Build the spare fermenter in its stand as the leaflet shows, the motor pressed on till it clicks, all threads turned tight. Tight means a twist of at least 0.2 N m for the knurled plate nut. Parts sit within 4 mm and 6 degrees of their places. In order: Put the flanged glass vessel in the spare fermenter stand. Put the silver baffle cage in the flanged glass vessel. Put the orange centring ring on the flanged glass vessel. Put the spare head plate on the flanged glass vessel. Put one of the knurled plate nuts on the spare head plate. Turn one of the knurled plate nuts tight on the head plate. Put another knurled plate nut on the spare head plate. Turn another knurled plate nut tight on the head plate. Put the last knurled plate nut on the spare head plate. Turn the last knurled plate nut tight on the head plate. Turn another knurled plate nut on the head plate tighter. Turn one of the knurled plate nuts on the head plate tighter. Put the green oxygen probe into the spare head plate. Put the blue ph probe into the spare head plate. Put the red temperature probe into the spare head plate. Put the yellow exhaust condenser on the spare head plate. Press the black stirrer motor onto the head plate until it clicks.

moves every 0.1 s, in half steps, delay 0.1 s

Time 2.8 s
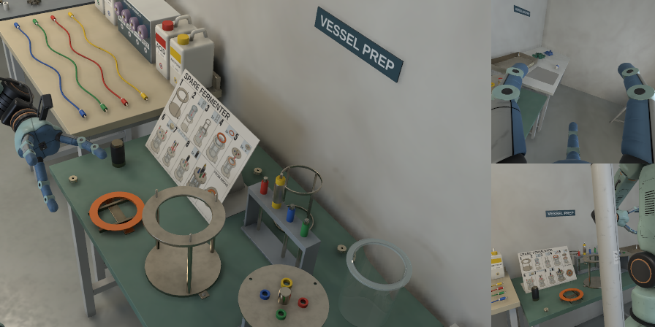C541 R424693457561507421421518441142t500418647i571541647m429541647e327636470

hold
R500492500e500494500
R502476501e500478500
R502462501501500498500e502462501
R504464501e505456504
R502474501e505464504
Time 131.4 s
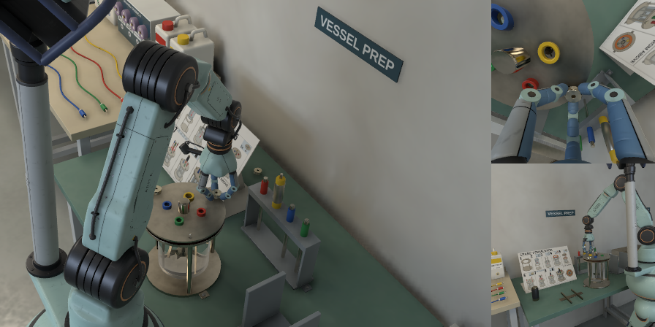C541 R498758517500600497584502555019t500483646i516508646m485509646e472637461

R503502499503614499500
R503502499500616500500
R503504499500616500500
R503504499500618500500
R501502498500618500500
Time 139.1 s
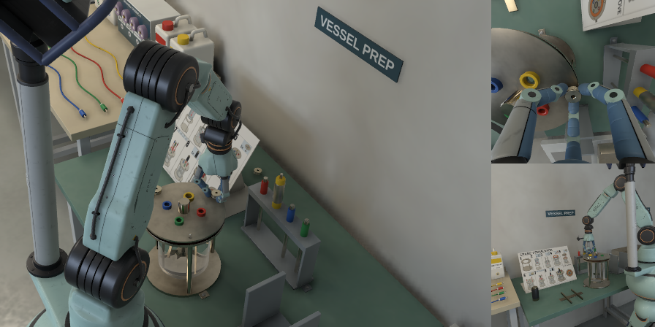C541 R498759517500600498598500481020t500483647i515509646m485510646e472637461

R498500499502616501500
R498500499500614500500
R498500499500614500500m511489493
R500500500500614500500
R500500500500608500500
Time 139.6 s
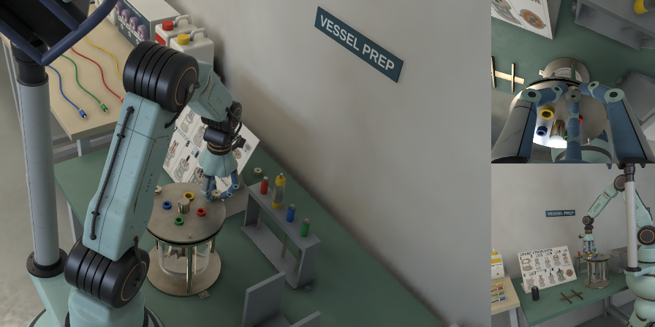C541 R498759517499600498529498404020t500482647i516509646m486510646e472637461

R498500499500568500500
R498500499500524500500
hold
Rt500510496i490493495m508490494
Rt500506498i494496498m505494497
Rt500502499i498499499m502498499
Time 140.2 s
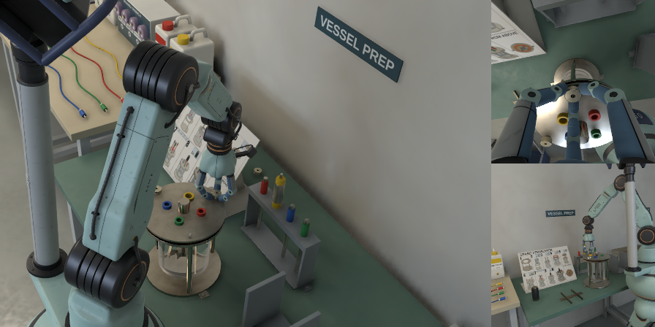C541 R498759517499600498488498401020t500482647i516509646m485509646e472636461

Rt500499500i501500500m499501500
Rt500497500i503501500m497502500
Rt500496500i504502500m496502500
Rt500494499i505503500m494503500
Rt500496499i503503500m495502500
Rm497501500
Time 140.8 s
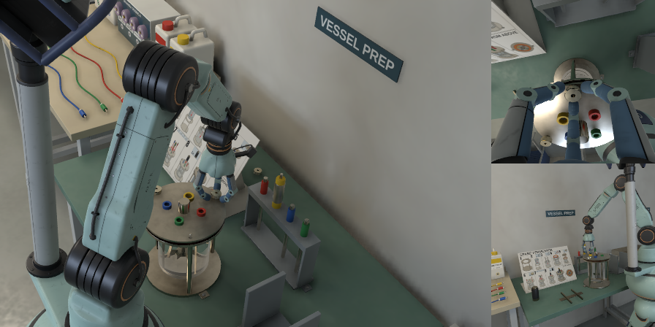C541 R498759517499600498488498401029t500477647i520511646m482512646e472636461

R502500501500492500500
R500500500498452499500
R500500500498408499500
R500500500500388500500
R500500500500386500500
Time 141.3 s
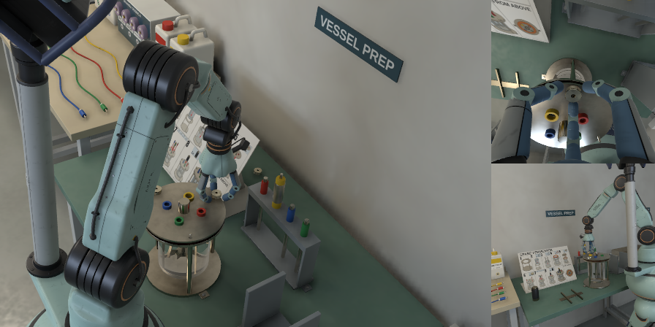C541 R498759517500600497535498406034t500475646i522513646m479513646e472637461

R500500500500386500500
R500500500500384500500
R500500500499386502500
R500500500499386502500
R500500500500384500500
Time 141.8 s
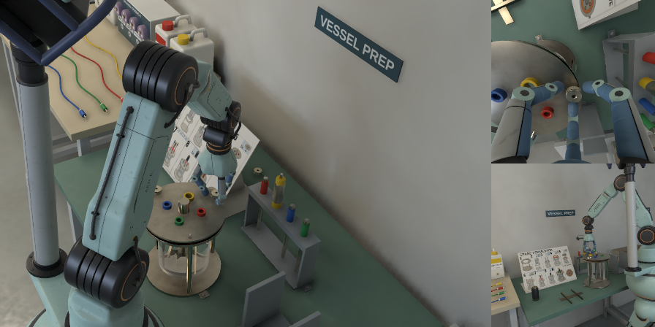C541 R498759517500600498599500488034t500475646i522513646m479513646e472637461

R500498500500386500500
R500498500500384500500
R500500500500386500500
R500500500498386499500
R500500500498386499500
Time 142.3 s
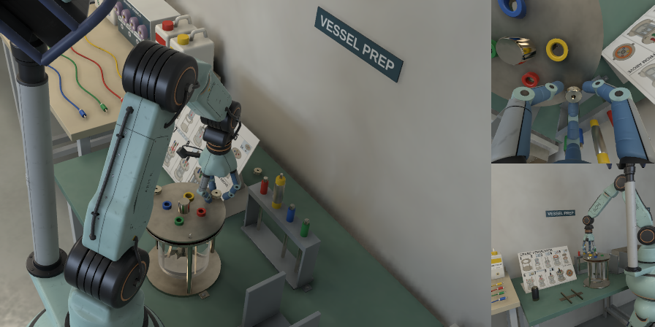C541 R498758517500600498556502583034t500475646i522513646m479513646e472636461

R500500500499386502500
R500500500499386502500
R502500501500384500500
R500500500500384500500
R500500500500386500500
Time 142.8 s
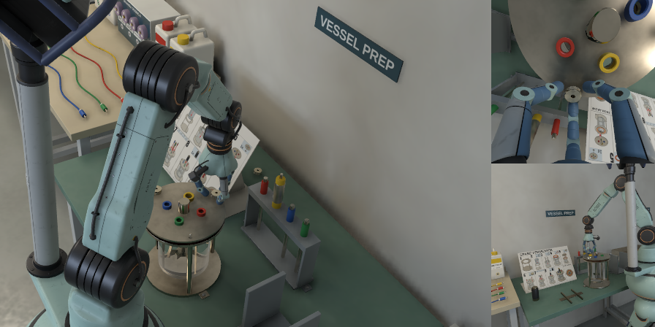C541 R498758517500600498453502588034t500475646i522513646m479513646e472636461

R500500500500384500500
R500500500500384500500
R500500500500384500500
R500500500500386500500
R500500500500384500500
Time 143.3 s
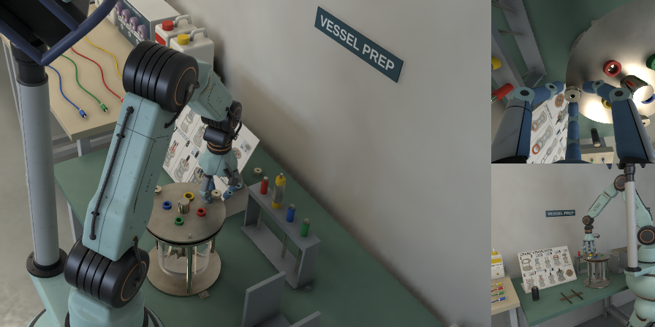C541 R498758517499600498400499499034t500475646i522513646m479513646e472636461

R500500500500384500500
R500500500500392500500
R500500500500434500500
hold
hold
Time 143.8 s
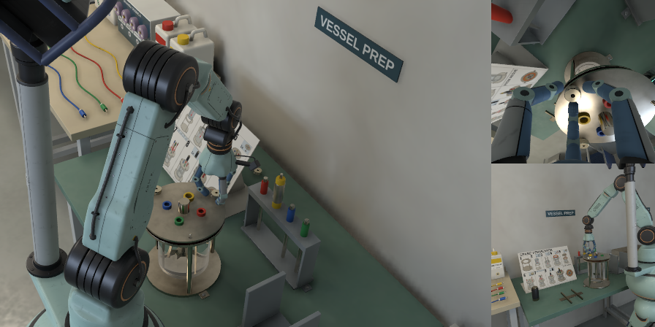C541 R498758517499600498435498424034t500475646i522513646m479513646e472637461

R500500500500500500500
hold
Rt500504500i496497500m504498500
R500498500
Rt500504500m504498500
Rt500504500i496498500m504497500
R499500502501508498500t500504500i496498500m504497500
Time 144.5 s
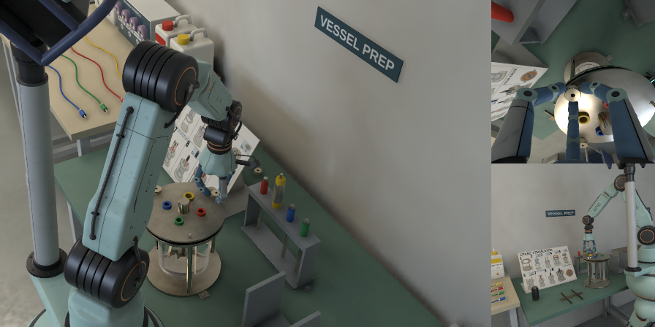C541 R498758517499600498435498424026t500479646i518510647m482511646e472636461

R499500502501548498500t500504500i496498500
R500500500500592500500t500501500i497498499m502498499
R500500500500612500500t500505497i491495495m507496496
R500500500500616500500t500509495i487493492m512493493
R500500500500614500500t500510495i486493492m512492493
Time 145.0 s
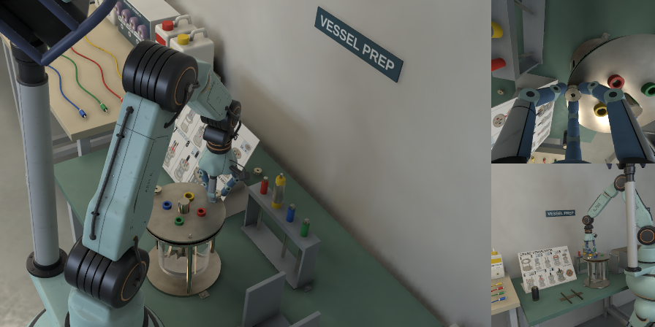C541 R498758517500600498404499473021t500481647i517509647m485509646e472636461

R500498500500614500500i487494493
R500498500500616500500
R500498500500616500500
R500498500500616500500
R498498499501614498500
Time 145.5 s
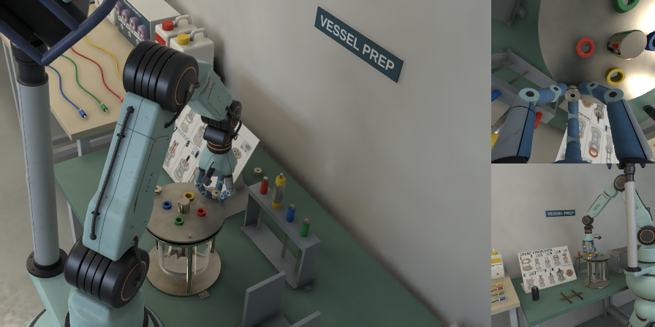C541 R498758517500600497439502579020t500481646i515508646m485509646e472637461

R498498499501616498500
R499498497502614501500
R499498497502614501500
R498498499500616500500
R498498499500616500500
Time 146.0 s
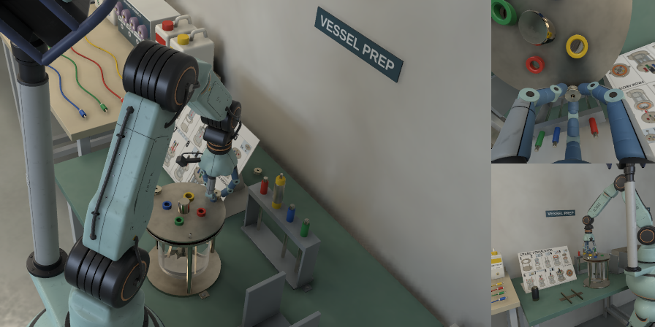C541 R498758517500600498543502590020t500482646i515509646m485509646e472636461

R498498499500614500500
R498498499500618500500
R498500499502616501500
R498500499502614501500
R498498499500614500500
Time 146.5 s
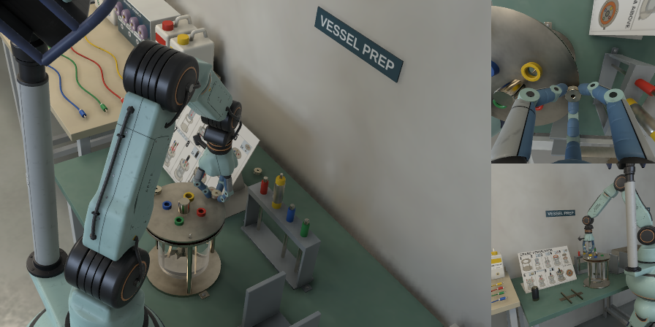C541 R498759517500600498600500503020t500482646i515509646m485509646e472637461

R498498499500614500500
R498498499500616500500
R498498499500616500500
R497500501500616500500
R497500501501614498500
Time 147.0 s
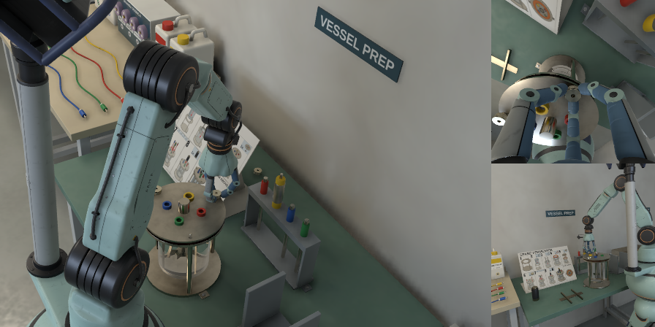C541 R498758517499600498557499418020t500482646i516509646m485509646e472637461

R500498500501606498500
R500498500500568500500
R500498500500524500500i486495493m511491493
hold
hold
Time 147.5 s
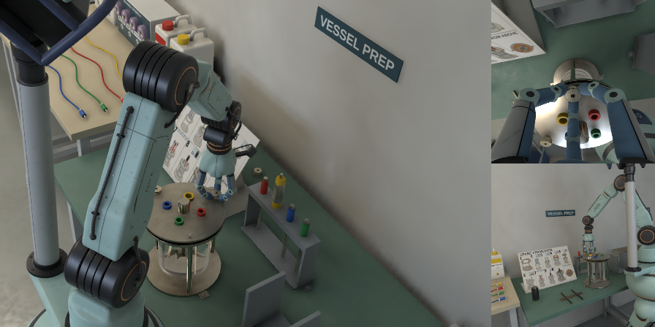C541 R498759517500600498488498401020t500482646i515509646m485509646e472637461

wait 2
Rt500507497i489495495m510493495
R497498501t500505498i492496496m508495496
hold
Ri490495495m509494495
R500498500t500507497i489494495m510493495
Rt500508497i487493494m511492494
Rt500504498i494497497m506496497
Rt500499500i500501500m501500500
Rt500498500i502501500m498501500
Rt500496500i504502500m496502500
Rt500496500i503502500
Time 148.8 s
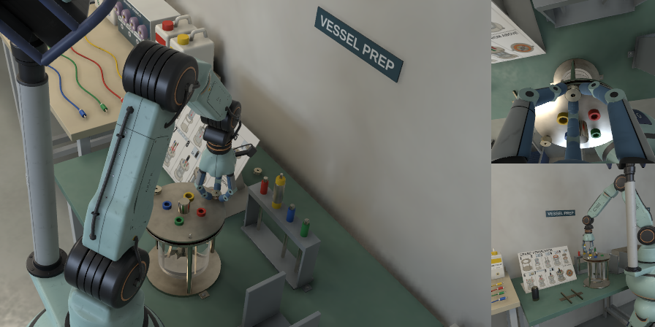C541 R498758517500600498488498401023t500480646i517510647m484510646e472636461

Rt500497500
Rt500498500i502501500m497502500
Ri502501500
R500500500500474500500
R500500500500428500500t500499500
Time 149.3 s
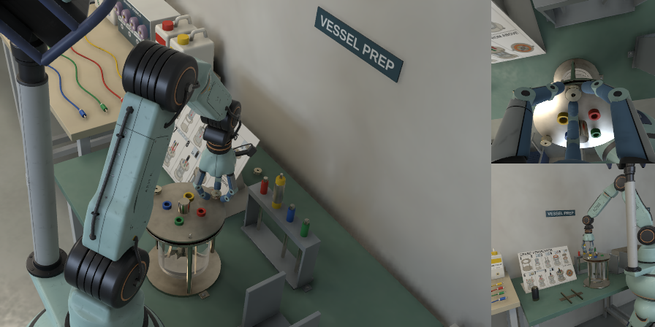C541 R498758517500600498491498400032t500476646i521512646m479512646e472636461

R500500500500396500500
R500500500500388500500
R500498500499384502500
R500498500497384501500t500500501
R500500500500384500500
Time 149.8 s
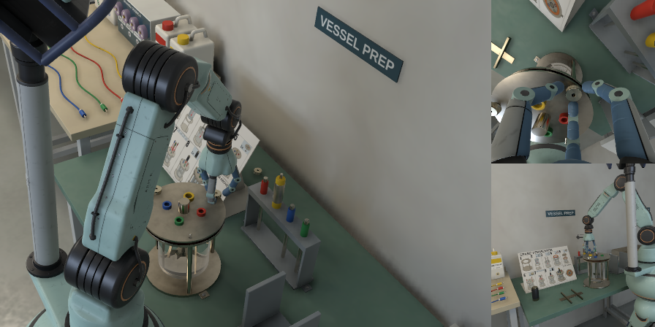C541 R498758517499600498578499437033t500475646i521513647m479512646e472636461

R500500500500384500500
R500500500500386500500
R500500500500384500500
R500500500500386500500
R500500500500386500500
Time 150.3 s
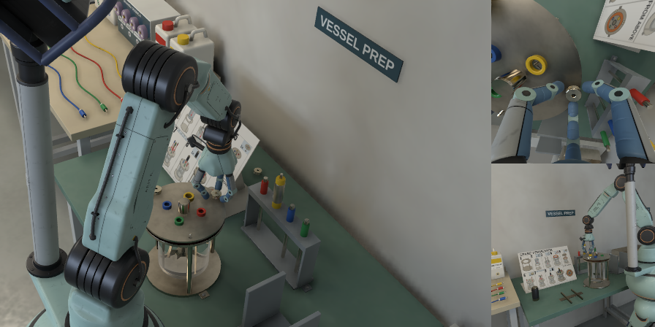C541 R498758517500600498591501541033t500475647i521513647m479512646e472636460

R500500500497384501500
R500500500498384499500
R500500500500384500500
R500500500500384500500
R500500500500384500500
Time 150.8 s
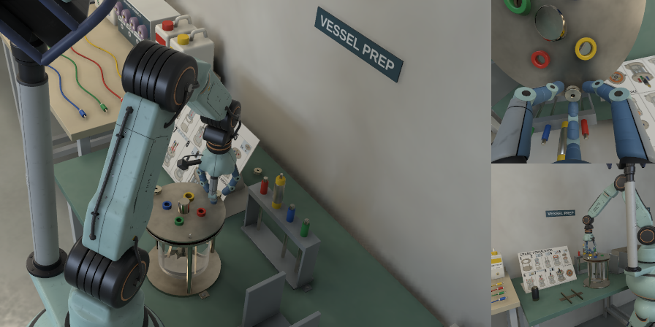C541 R498758517500600498505502600033t500475647i521513647m479512646e472636460

R500500500500384500500
R500498500498386499500
R500498500498388499500
R500500500500386500500
R500500500500384500500
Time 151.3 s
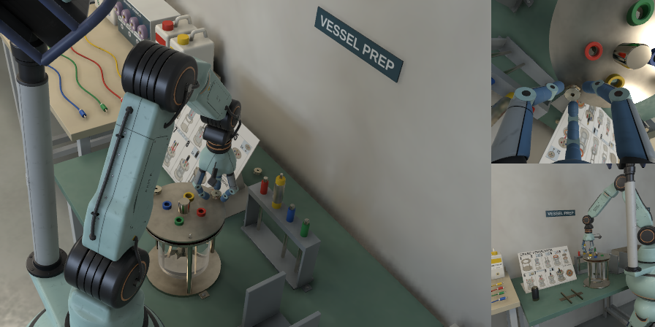C541 R498758517500600498414501551033t500475647i521513647m479512646e472636460

R500500500498384499500
R500500500498386499500
R500500500499384502500
R500500500499386502500
R500500500500412500500
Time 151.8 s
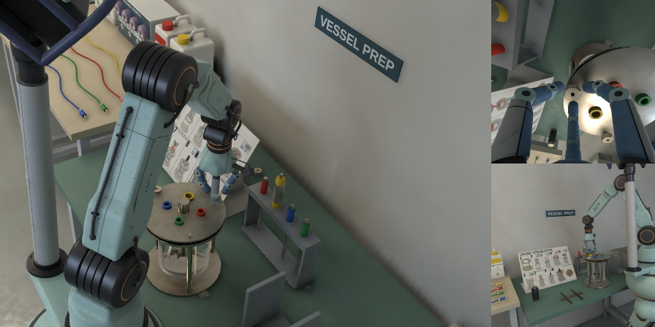C541 R498758517499600498416498446033t500475647i521513647m479512646e472636461

R500500500500458500500
hold
hold
R500500500500500500500
hold
Rt500506500i496497500m503498501
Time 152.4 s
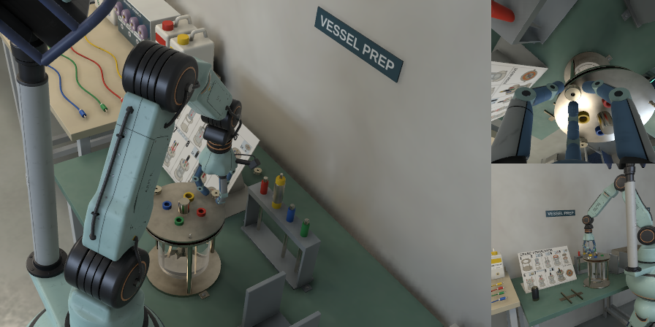C541 R498758517499600498435498424033t500475647i521513647m479512646e472636461

hold
Rt500506499i496497500m504498500
Rt500506500i495498500m505497500
Rt500501500i496498500m505497500
Ri499500500m505497500
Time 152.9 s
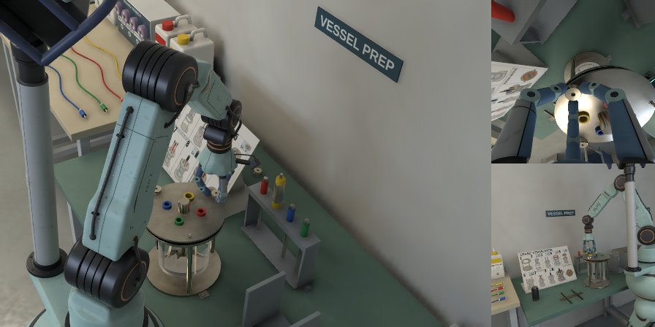C541 R498758517500600498435498424023t500481647i517510647m483510647e472636461

Rt500504498i497498498m502498498
Rt500509497i492495496m507496496
Rt500511495i489494494m509495494
Ri489494495
R498500499500526500500t500510496m509494495
R498500499500572500500
R498500499501604498500i489494495
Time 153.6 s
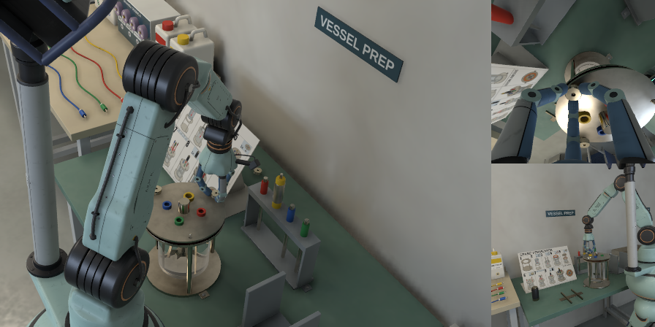C541 R498758517500600498429498429020t500482647i516509646m485509646e472636461

R498500499501614498500t500511495i488493494m511493495
R498500499500614500500t500513494i487493493m512493494
R500500500502616501500i486492493m513492493
R500500500502614501500
R498500499500616500500
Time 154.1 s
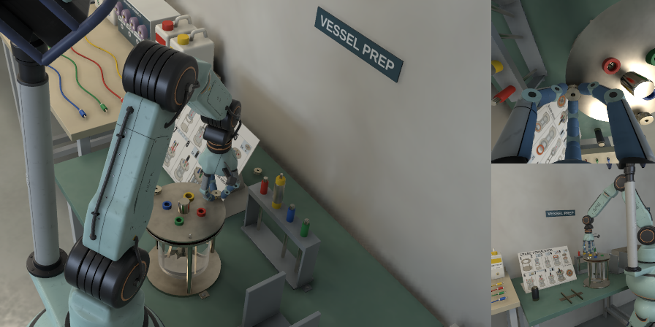C541 R498758517500600498403500525019t500482647i516509646m485509646e472636461

R498500499500616500500i487492493
R498500499500616500500
R498500499500616500500
R498500499500614500500
R498500499502612501500
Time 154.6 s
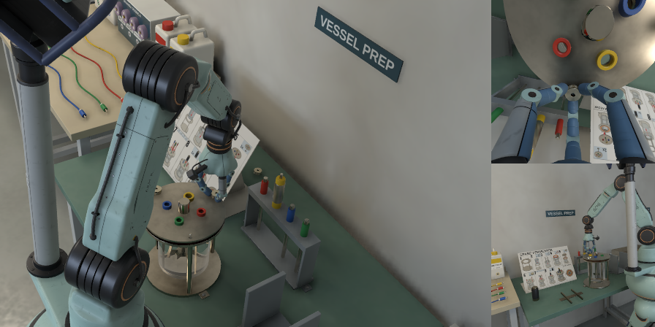C541 R498758517500600498479502598019t500482647i515509646m485509646e472636461

R498500499502616501500
R498500499500616500500
R497500501500616500500
R497500501500616500500
R500500500500614500500
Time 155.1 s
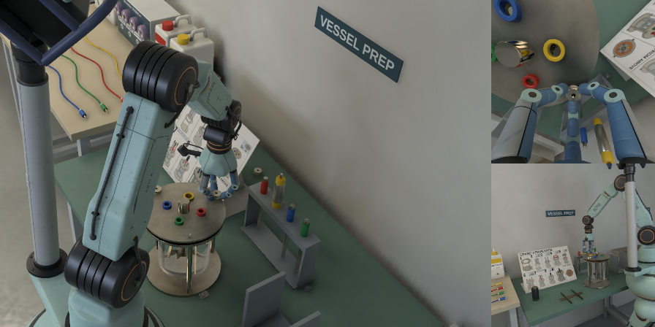C541 R498758517500600498577502564019t500483647i515509646m485509646e472636461

R500500500500616500500
R498500499501616498500
R500500500501614498500
R500500500502614501500
R500500500502614501500
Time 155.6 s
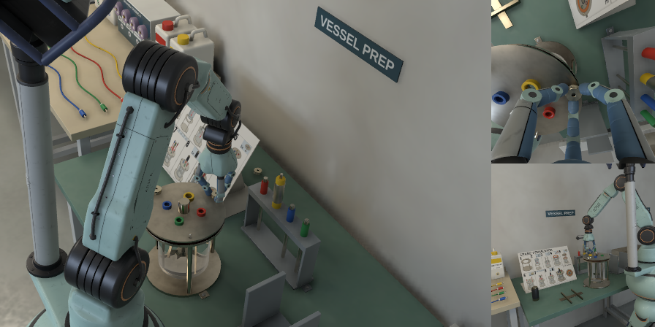C541 R498758517500600497596499471019t500483647i516509646m485509646e472636461

R500500500500616500500
R500500500500616500500
R500500500501614498500
R498500499500590500500
R498500499500544500500
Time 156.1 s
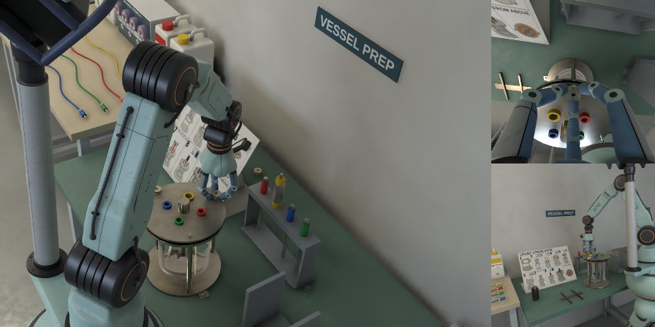C541 R498758517500600498508498400019t500483647i516509646m485509646e472636461

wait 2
Rt500509496i490494495m509493495
Rt500503499i496498499m503498499
Rt500499500i501500500m499501500
R500500500t500497500i503502500m497502500
Rt500495500i504502500m496503500
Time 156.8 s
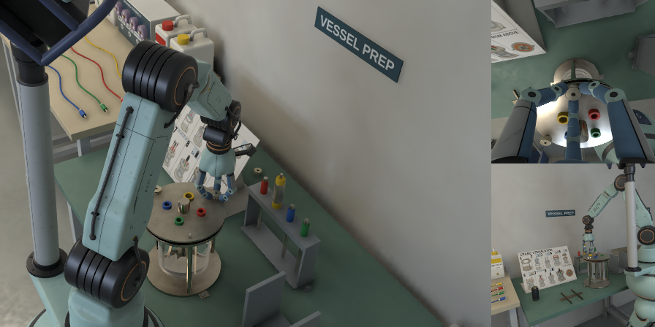C541 R498758517500600498489498401022t500481647i517510647m485510647e472636461

Rt500491499i508505499m492504500
Ri505503500
Rt500496500i503502500
hold
hold
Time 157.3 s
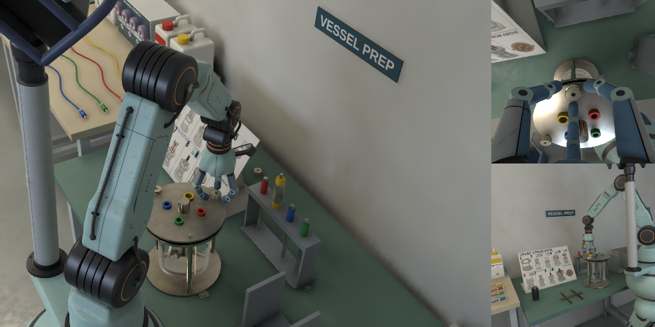C541 R498758517500600498489498401039t500473647i524513647m476514646e472636461

hold
hold
R500502500
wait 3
R500484500
R500470500
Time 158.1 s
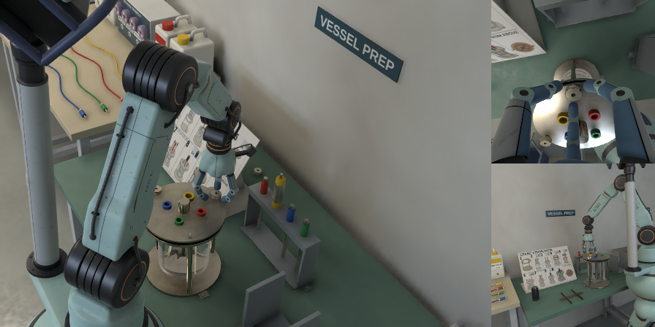C541 R498758517500600498489498401039t500473647i524513647m476514647e472636461

R500466500
R499472497
R500484500
hold
hold
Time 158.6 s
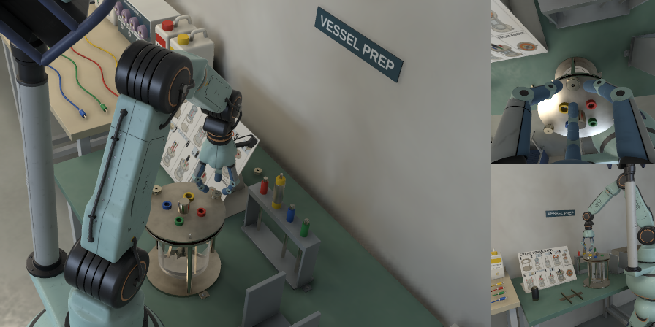C541 R498751517500600498489498401039t500473647i524513647m476514647e470634457

R500500500
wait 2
R501500498 B500501500
R503500497 B500502500
R503500497 B500502500
R504500495 B500503500
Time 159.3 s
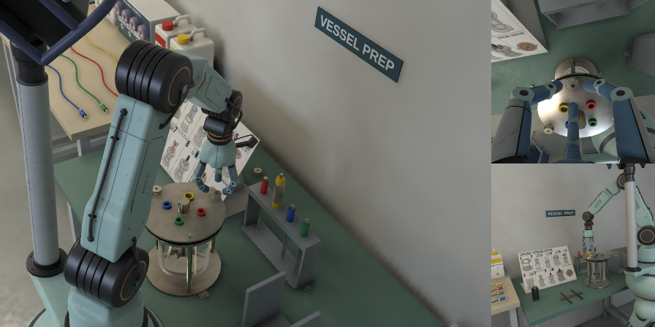C541 R498751517500600498489498401039t500473647i524513647m476514647e470634457

R505500493 B500504500
R505500493 B500504500
R505500493 B500505500
R506500489 B500506500
R506500489 B500506500
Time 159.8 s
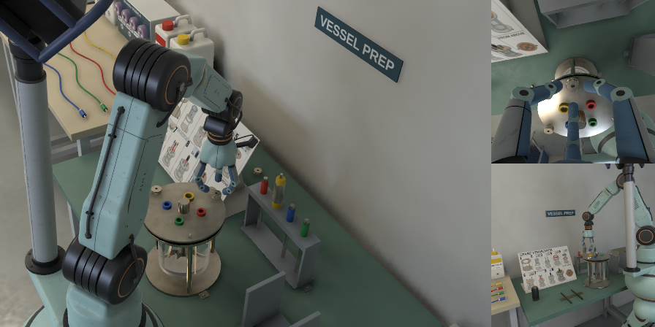C541 R498751517500600498489498401039t500473647i524513647m476514647e469634458

R508500490 B500507500
R508500488 B500507500
R509500486 B500508500
R512500485 B500509500
R509500486 B499509499
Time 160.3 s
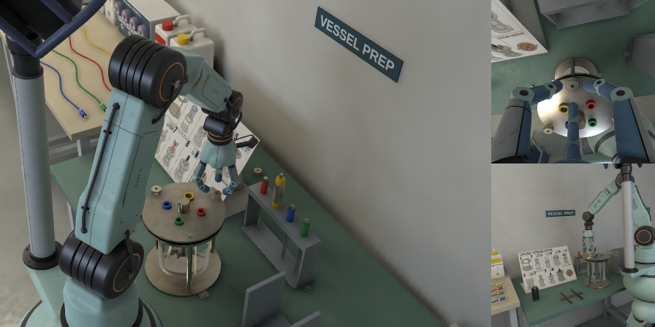C541 R498751517500600498489498401039t500473647i524513647m476514647e467633459

R510500484 B499510499
R513500481 B500511500
R513500481 B500511500
R512500483 B500511500
R514500479 B500512500
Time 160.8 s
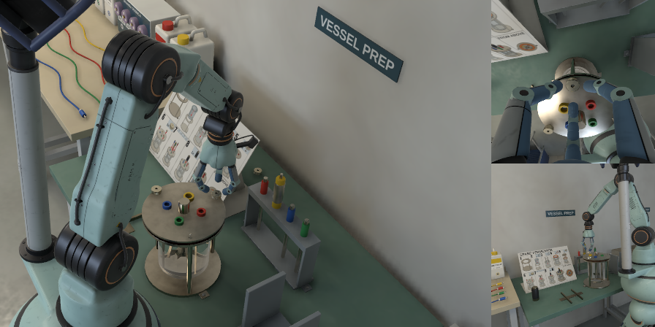C541 R498751517499600498489498401039t500473647i524513647m476514647e464633461

R514500479 B500512500
R515500480 B500513500
R516500478 B500513500
R516500478 B500514500
R514500477 B500514500
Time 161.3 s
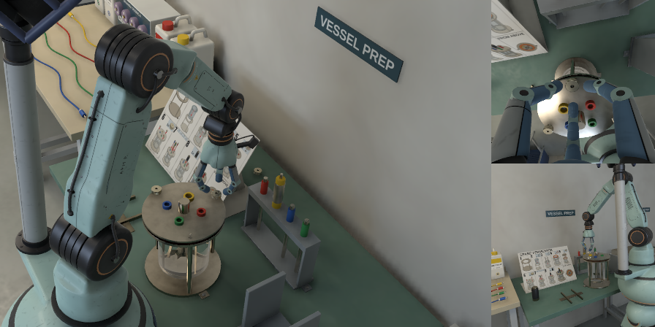C541 R498751517499600498489498401039t500473647i524513647m476514647e461632464

R515500476 B500515499
R517500474498500499500 B499515499
R517500476 B499515500
R517500474 B500515500
R518500472 B500516500
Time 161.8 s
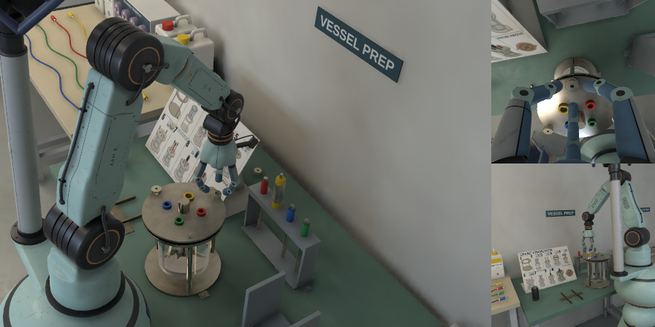C541 R498751517499600498489498401039t500473647i524513647m476514647e456632469

R517500474 B500516500
R517500474 B500516500
R518500472 B500516500
R519500471 B500517499
R518500472 B500517499
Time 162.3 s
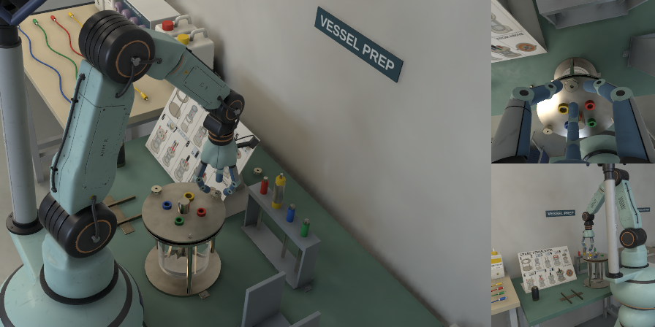C541 R498751517499600498489498401039t500473647i524513647m476514647e452631473

R517500474 B500517500
R521500471 B499517500
R521500471499500497500 B499517500
R519500471 B500517500
R519500471 B500517500
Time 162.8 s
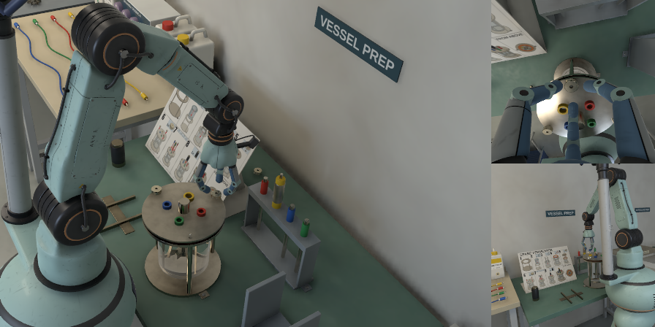C541 R498751517500600498488498401039t500473647i524513647m476514647e447631479

R520500473 B500517499
R519500471 B500518499
R519500471 B500518500
R518500472 B500517500
R518500472 B500517500
